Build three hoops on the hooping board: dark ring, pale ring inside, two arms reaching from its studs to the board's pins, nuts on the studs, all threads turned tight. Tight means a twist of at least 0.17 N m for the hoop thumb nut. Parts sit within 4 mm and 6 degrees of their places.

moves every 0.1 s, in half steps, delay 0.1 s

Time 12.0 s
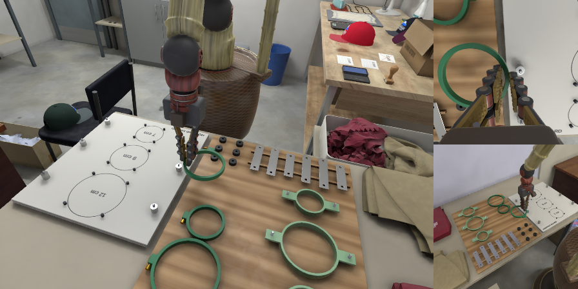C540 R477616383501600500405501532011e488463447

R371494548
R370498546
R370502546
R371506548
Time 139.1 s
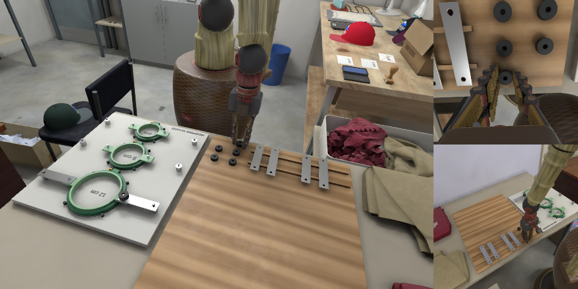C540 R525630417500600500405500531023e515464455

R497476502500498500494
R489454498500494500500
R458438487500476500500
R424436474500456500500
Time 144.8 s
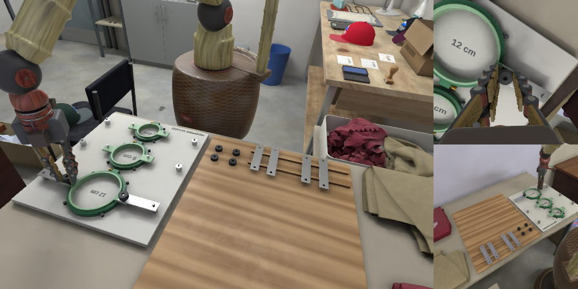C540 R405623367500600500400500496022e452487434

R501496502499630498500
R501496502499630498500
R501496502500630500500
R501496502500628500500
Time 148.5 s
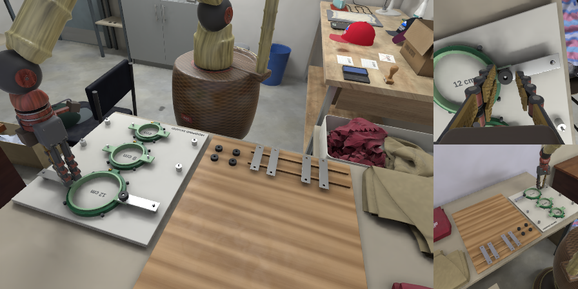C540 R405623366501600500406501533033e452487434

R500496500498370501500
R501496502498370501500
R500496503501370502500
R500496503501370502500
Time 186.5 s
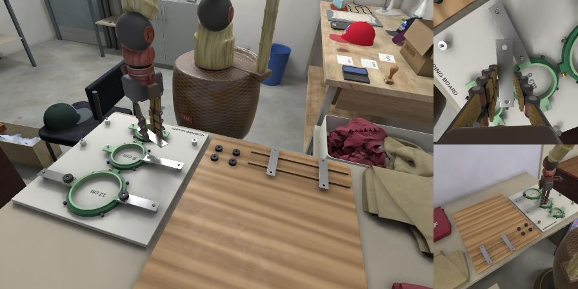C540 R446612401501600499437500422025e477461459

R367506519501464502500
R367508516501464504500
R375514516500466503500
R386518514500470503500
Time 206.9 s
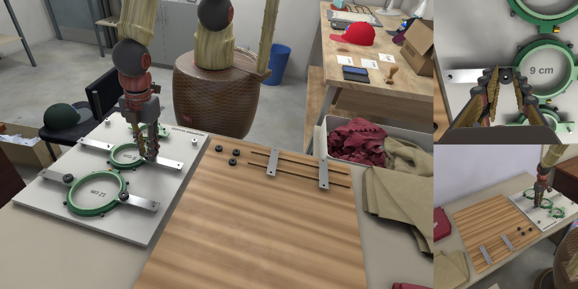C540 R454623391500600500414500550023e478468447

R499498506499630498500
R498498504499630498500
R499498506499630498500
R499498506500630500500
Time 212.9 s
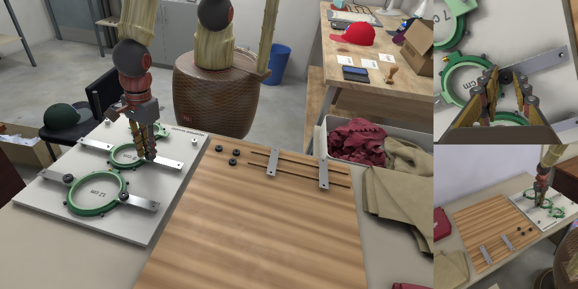C540 R454623391500600500579500438023e478468447

hold
R500498503497528500494
R498498501497576500500
R500498503500614500500
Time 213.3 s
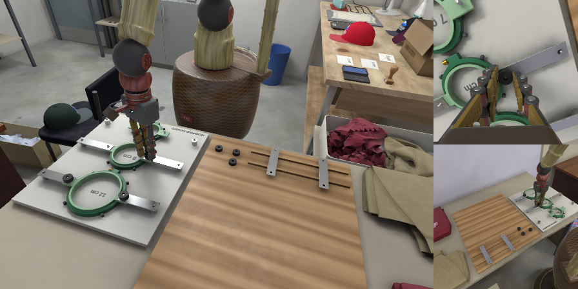C540 R454623391500600499563500423023e478468447

R500498503500626500500
R500498503499628498500
R500498503499630498500
R500498503499630498500
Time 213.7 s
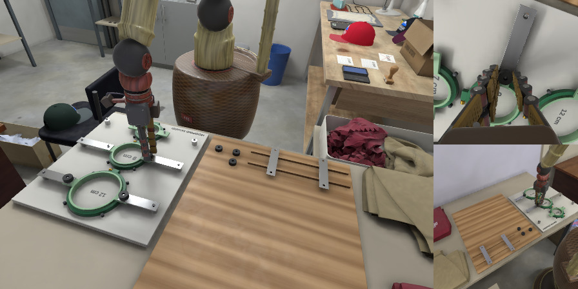C540 R454623391500600500481500402023e478468447

R498498504500630500500
R498498504499630498500
R498498504499630498500
R498498504499630498500
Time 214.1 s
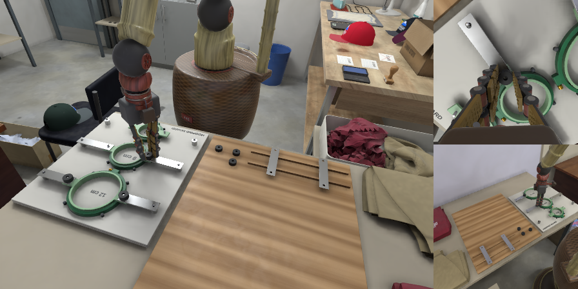C540 R454623391500600499411500454022e477468447

R498498504502628499500
R498498504500628500500
R500498503500630500500
R501498504499630498500
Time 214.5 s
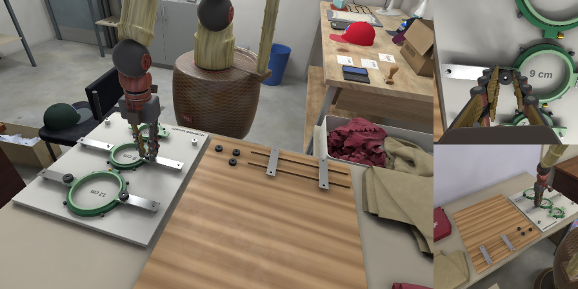C540 R454623391500600500409500540022e478468447

R499498506499630498500
R499498506499630498500
R501498504500630500500
R500498503500630500500
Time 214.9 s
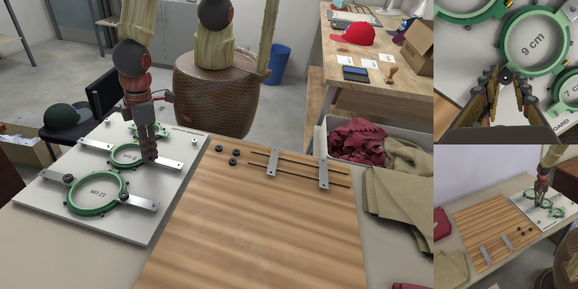C540 R454623391500600500485500599022e478468447

R500498503500630500500
R500498503499630498500
R500498503499630498500
R500498503500630500500
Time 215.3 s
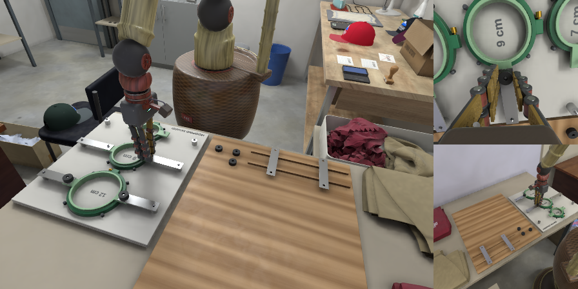C540 R454623391501600500560500580022e477468447

R500498503500628500500
R500498503500602500500
R500498503500556500500
hold
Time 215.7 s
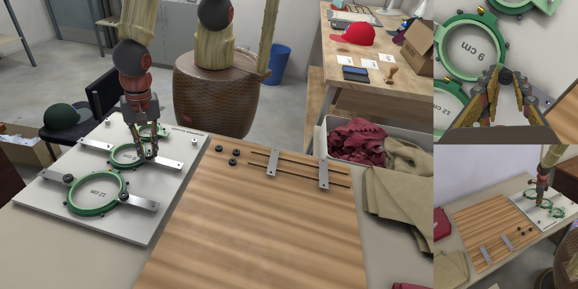C540 R454623391500600500597500524022e478468447

hold
hold
R500498503500500500510
Re495494484
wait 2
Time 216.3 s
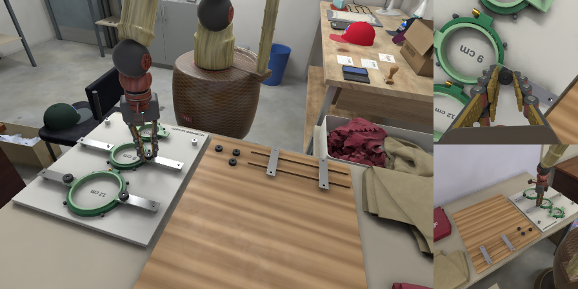C540 R454623391500600500597500524024e477468446

hold
hold
R500496503500474500500
R500496503500428500500
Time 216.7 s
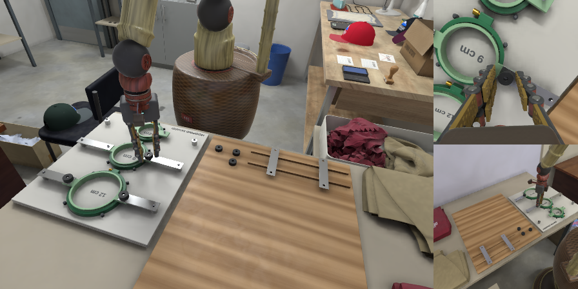C540 R454623391500600500597500524033e477468446

R500496503500390500500
R500496503500374500500
R500496503498372501500
R500496503498374501500
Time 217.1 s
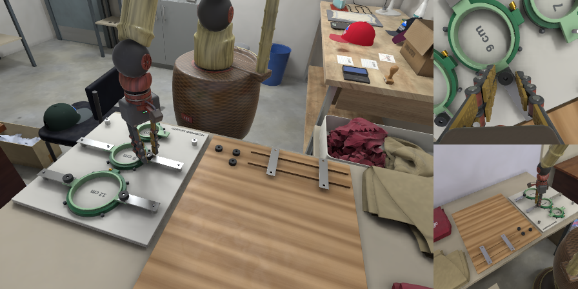C540 R454623391500600500545500589033e477468447

R498496504500374500500
R498498504501374502500
R498498501500374500500
R500498503500374500500
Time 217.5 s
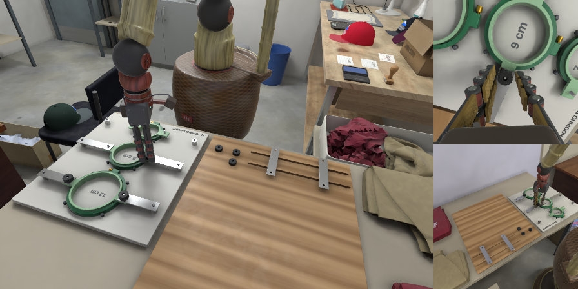C540 R454623391500600500471500596033e477468447

R498496501500374500500
R500496503501374502500
R500496503501374502500
R501498502500372500500
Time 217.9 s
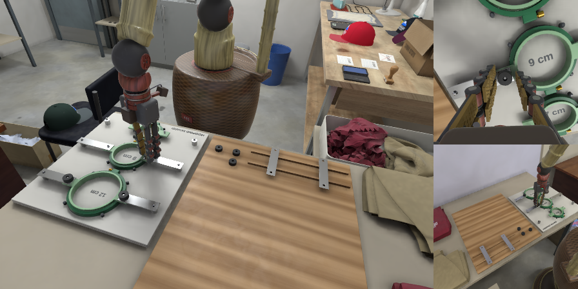C540 R454623391500600500404500529033e477468447

R500498500500372500500
R498496501498374501500
R500496503498374501500
R500496503500374500500
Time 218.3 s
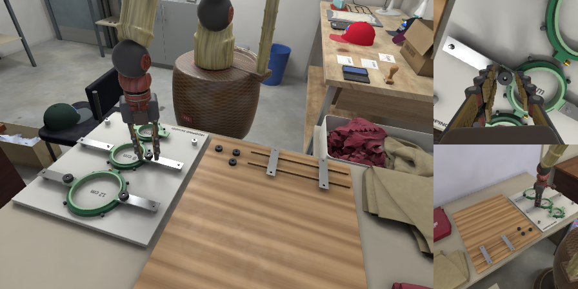C540 R454623391500600499417500445033e477468447

R501498502501374502500
R501498502501374502500
R501496502500374500500
R500496503500374500500
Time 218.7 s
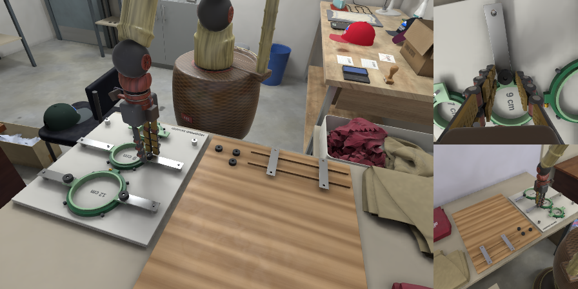C540 R454623391500600500489500401033e477468446

R500496503498400501500
R500496503500446500500
R501496502500482500500
hold
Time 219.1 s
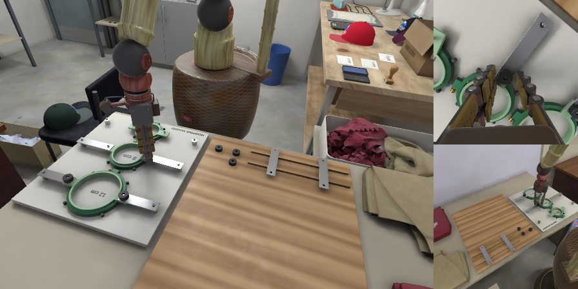C540 R454623391500600500534500406033e477468447

hold
R501496504500502500488
hold
R500498503
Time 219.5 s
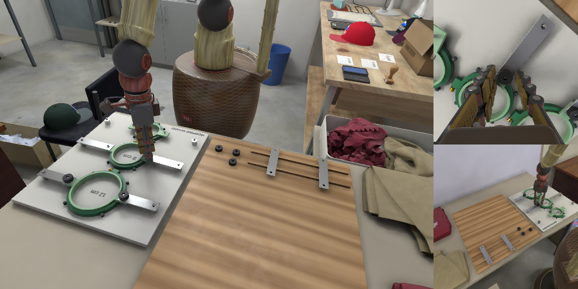C540 R454623391500600500534500406030e478468447

hold
hold
R500496503
R500496503500508500500
R500496503499548498500
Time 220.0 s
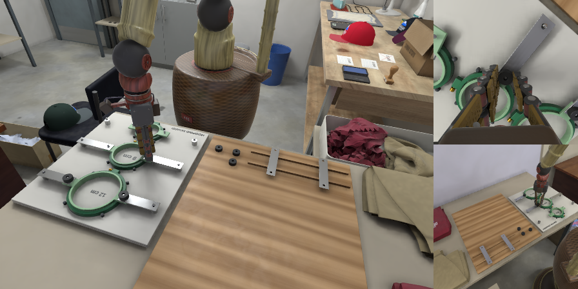C540 R454623391500600500534500406023e477468447

R500496503499594498500
R500496503500620500500
R498496504500626500500
R500498503500626500500
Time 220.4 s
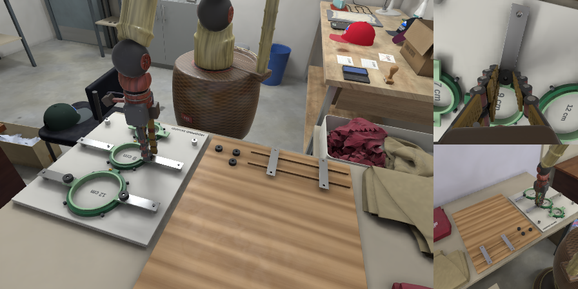C540 R454623391500600500472500404023e477468447

R498496504500628500500
R498496504500628500500
R498496504499628498500
R498498504499626498500
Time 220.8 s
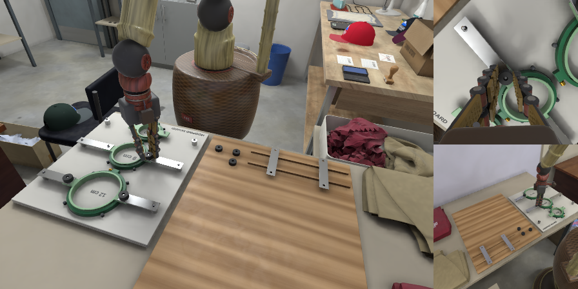C540 R454623391500600500408500461023e477468447

R499498506500626500500
R499498506500626500500
R499496506500626500500
R499496506500628500500
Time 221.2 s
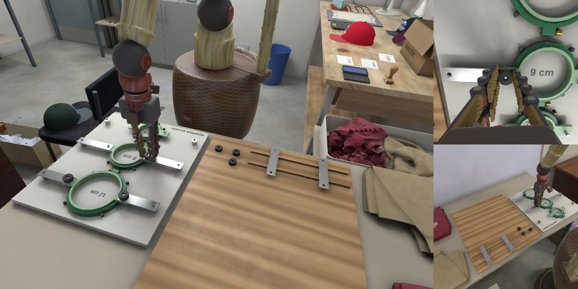C540 R454623391500600500416500555023e477468447

R499496506500628500500
R498498504499628498500
R501498504499626498500
R501496504500626500500
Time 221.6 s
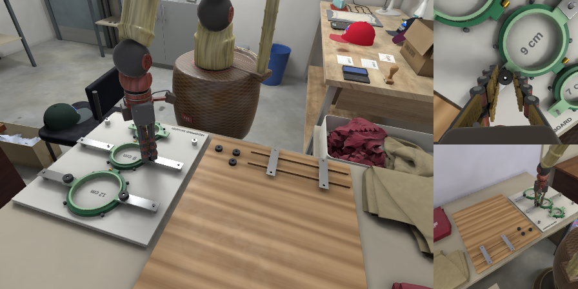C540 R454623391500600499478501598023e477468447

R499496506502620499500
R499496506500580500507
R500498503500534500500
R500498503500506500500
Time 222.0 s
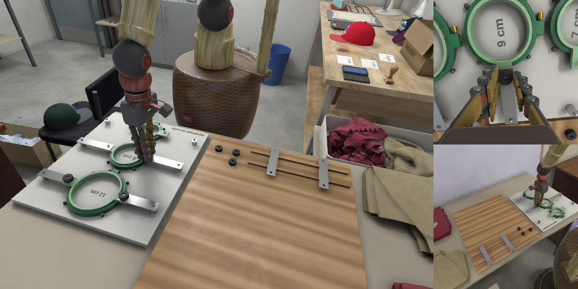C540 R454623391500600500544500590023e478468447

Re492496486
hold
hold
hold
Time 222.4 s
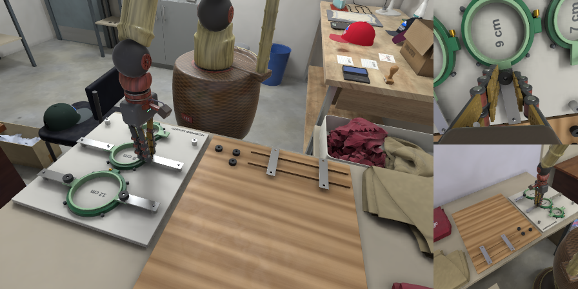C540 R454623391500600500544500590023e477468446

R500498503500500500490
hold
hold
hold
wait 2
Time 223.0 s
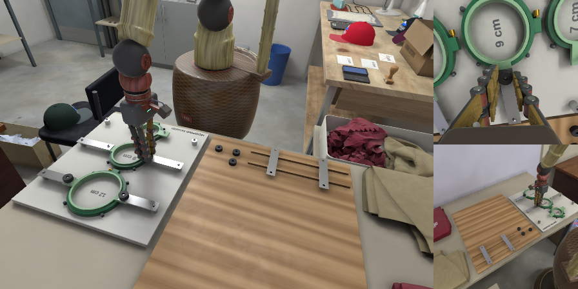C540 R454623391500600500544500590022e477468446

hold
R498498501
R497496500500526500500
R499496498500572500500
R500496500500610500500
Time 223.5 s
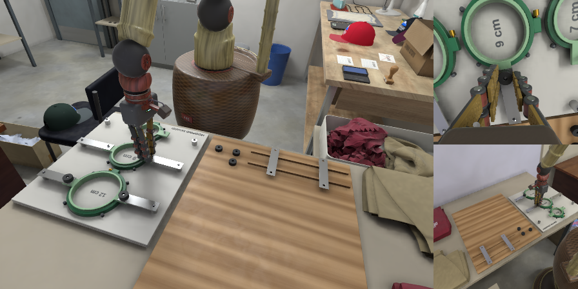C540 R454623391500600500554500584022e477468446

R498498501498626501500
R498498501498602501500
R500496503498556501500
R500496500500518500500
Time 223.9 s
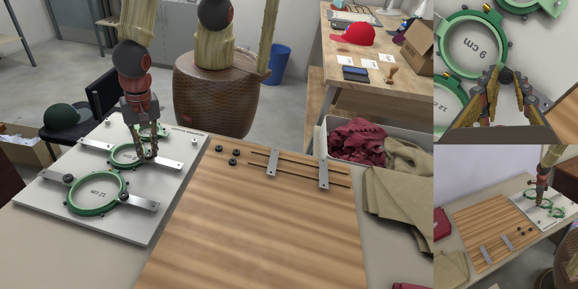C540 R454623391500600500596500527023e477468446

hold
hold
R498496501
R498496501497500500516
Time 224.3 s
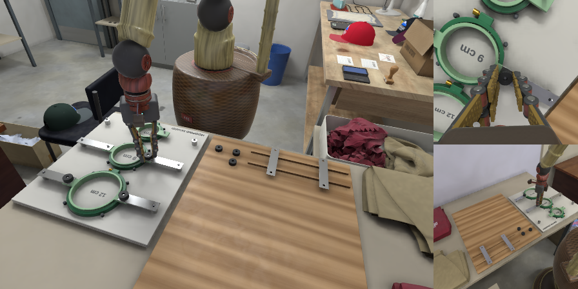C540 R454623391500600500597500524022e477468446

hold
hold
hold
hold
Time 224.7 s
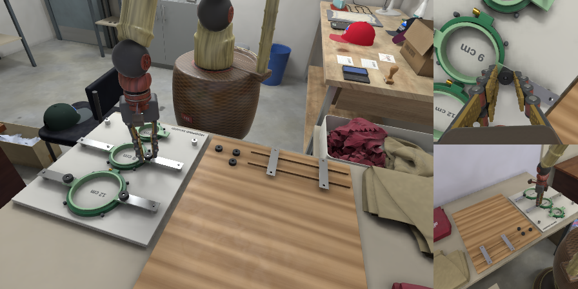C540 R454623390500600499597500524037e477468446

hold
R501494504
R501476504
R505458504500494500500
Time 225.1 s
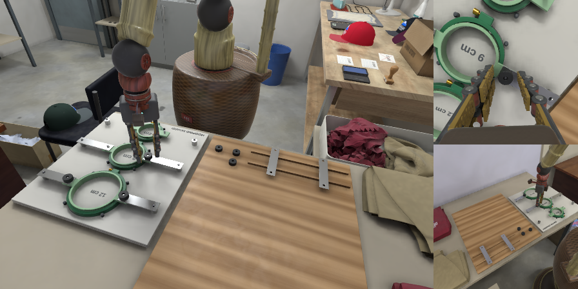C540 R454622391500600500597500524038e478467447

R527454503500468500500
R555466504501438502500
R575480504501416502500
R581488505500408500500
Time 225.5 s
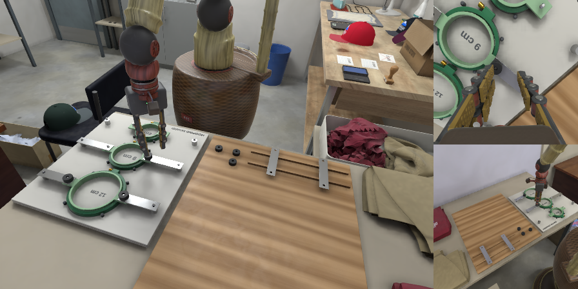C540 R465615391499600500577501563038e484462452

R581492505502404499500
R580494508502404499500
R582496507502404499500
R582500507499404498500
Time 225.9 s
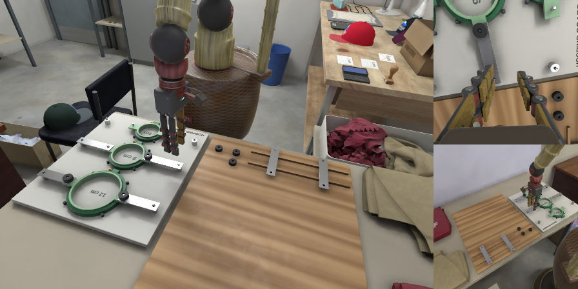C540 R481615392499600500522500598038e492461453

R582500507499404498500
R582500507500406497500
R581502505502406499500
R581504505500404500500
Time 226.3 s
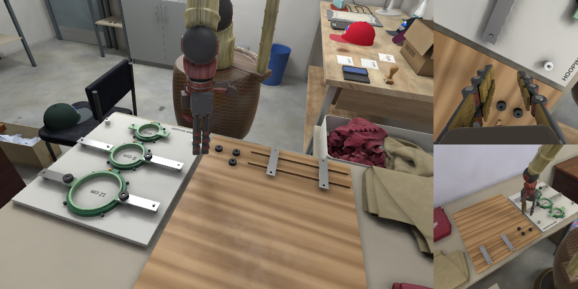C540 R496615393499600500465500594038e499460453

R582508504500404500500
R582510507500406497500
R576516506500412497500
R565520507500424497500
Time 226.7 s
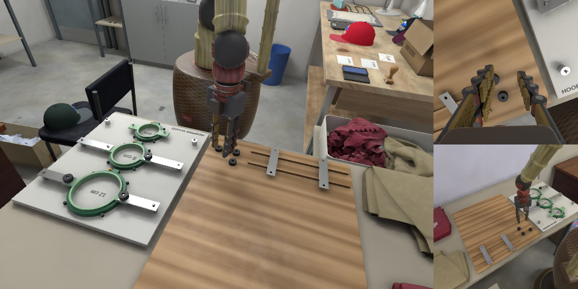C540 R513618393500600500412500547038e506461452

R542528503500448500500
R521534502499474498500
R507524502
R500508503
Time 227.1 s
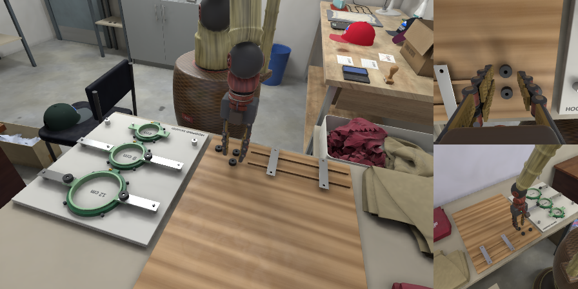C540 R518624394500600500405500531038e510465448

hold
R501496504500500500500
hold
hold
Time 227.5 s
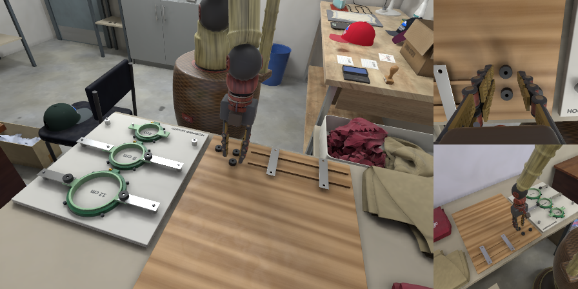C540 R518624394500600500405500531038e510465448

R498506501
R498514504
R498520504
R500520503
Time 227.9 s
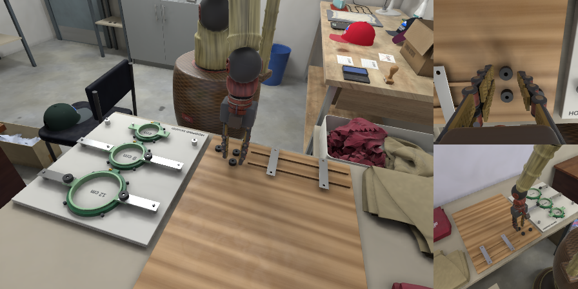C540 R518627394500600500405500531038e510467446

R501516502
R501510502
R500504503
hold
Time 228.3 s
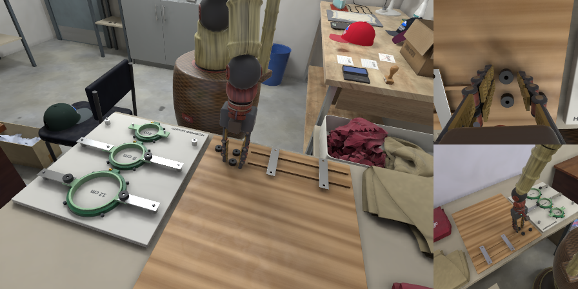C540 R518630394500600500405500531038e510468444

R500498503
hold
hold
R500498503500500500479
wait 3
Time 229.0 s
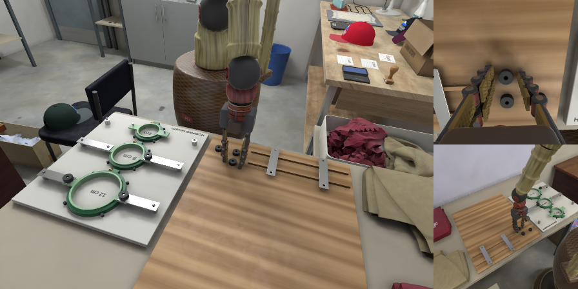C540 R518630394500600500405500531038e510469444

hold
hold
hold
hold
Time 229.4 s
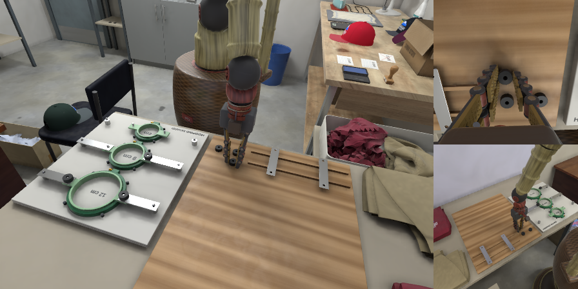C540 R518630394500600500405500531023e510469444

hold
R501496502500500500494
R500484503
R498464501
R478442504500486500500
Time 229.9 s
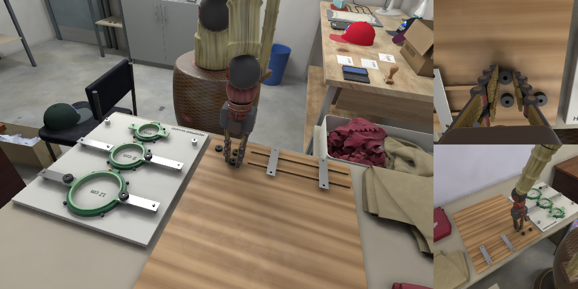C540 R517626394500600500405500530023e510467445

R446428508500460500500
R410432512500434500500
R387444512500418500500
R372462512500408503500
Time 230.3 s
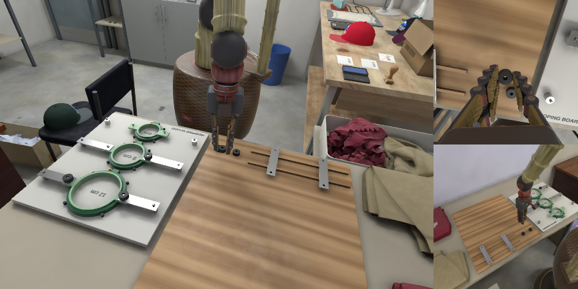C540 R502615395501600499400501492023e501460455

R370472512501404504500
R371480514501404504500
R371484514501404504500
R371488514500404503500
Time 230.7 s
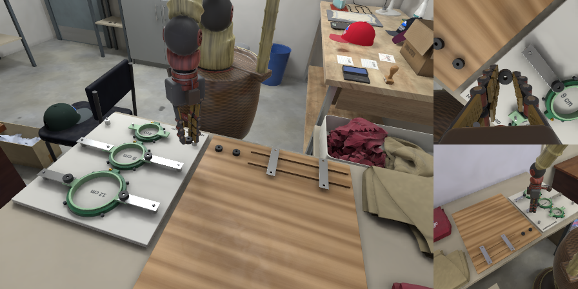C540 R474611397501600500432501427023e491458459

R368490513500404503500
R368494513501404504500
R369500515499404506500
R371504514498402504500
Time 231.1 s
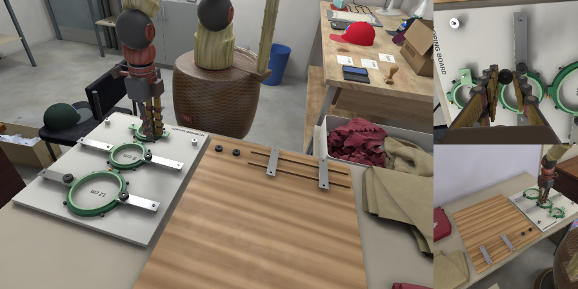C540 R451610399501600500483500401023e480459459

R371508514500402503500
R375514513501408504500
R387524512501416504500
R414532509500436503500
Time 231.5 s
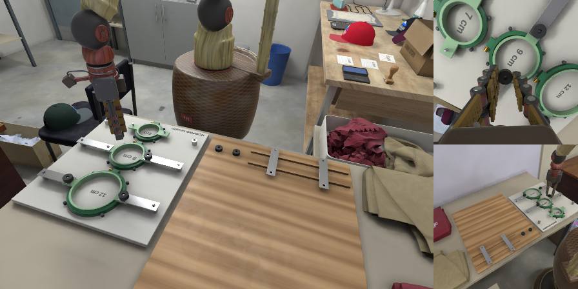C540 R427613400501600500545499411023e467464456

R452540506500464503500
R484534505500486503500
Re482512479
R501502502
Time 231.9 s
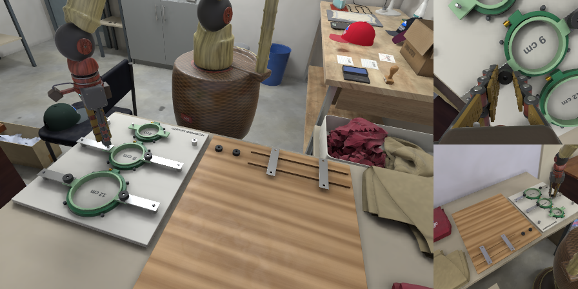C540 R421619401500600500559500419023e462468453

hold
hold
hold
hold
hold
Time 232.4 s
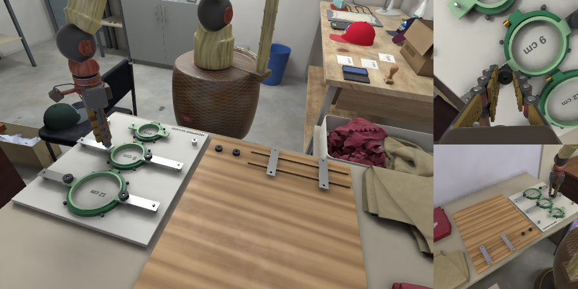C540 R421620401500600500559500419023e461468453

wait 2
R501500502
R500504500
R500506500
R500504503
R500502503
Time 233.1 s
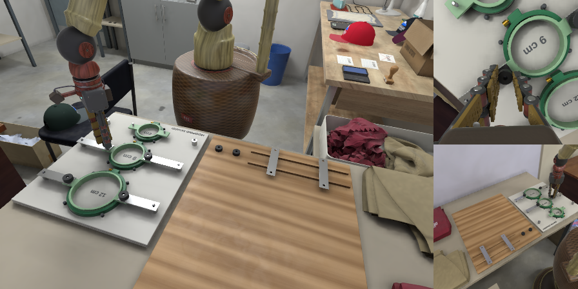C540 R421621401500600500559500419023e461469452

hold
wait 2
R501500504
R501502504
R501502504
